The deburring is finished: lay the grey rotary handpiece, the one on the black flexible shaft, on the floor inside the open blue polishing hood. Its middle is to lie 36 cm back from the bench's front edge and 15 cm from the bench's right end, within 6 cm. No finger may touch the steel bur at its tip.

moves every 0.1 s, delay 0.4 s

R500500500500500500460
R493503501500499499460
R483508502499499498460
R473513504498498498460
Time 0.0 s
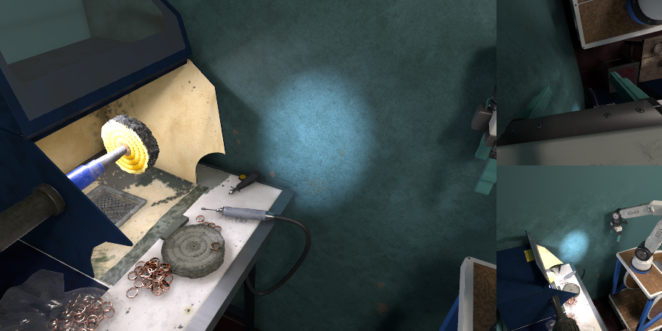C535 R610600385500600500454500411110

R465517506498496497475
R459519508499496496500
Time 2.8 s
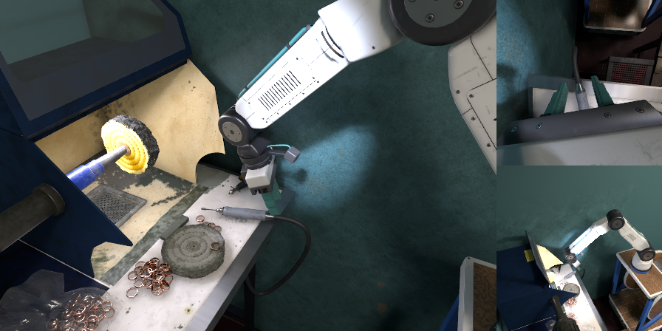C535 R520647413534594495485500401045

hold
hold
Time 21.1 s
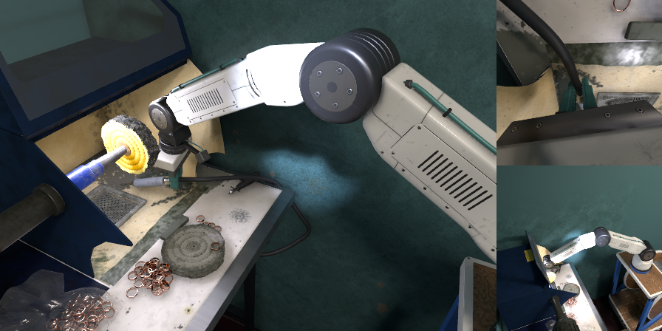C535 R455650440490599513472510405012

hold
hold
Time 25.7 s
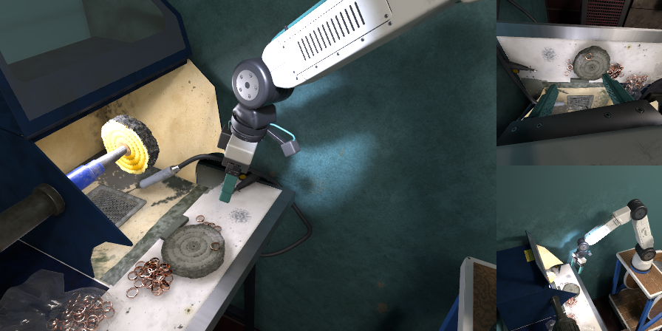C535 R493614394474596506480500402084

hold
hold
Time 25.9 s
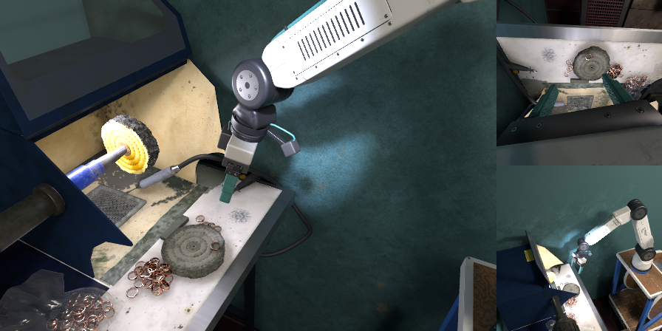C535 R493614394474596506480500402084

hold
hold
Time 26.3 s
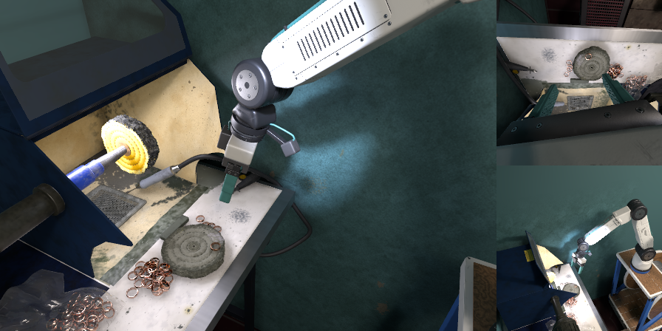C535 R493614394474596506480500402084

hold
hold
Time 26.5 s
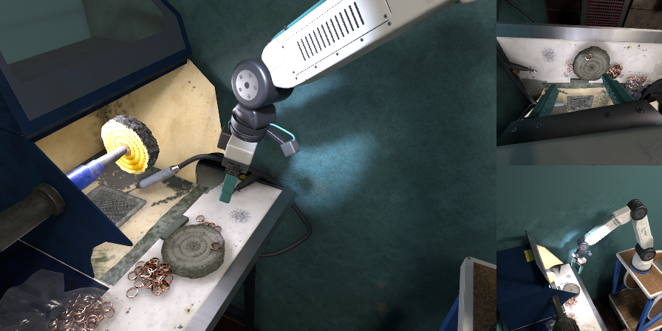C535 R493614394474596506480500402084

done
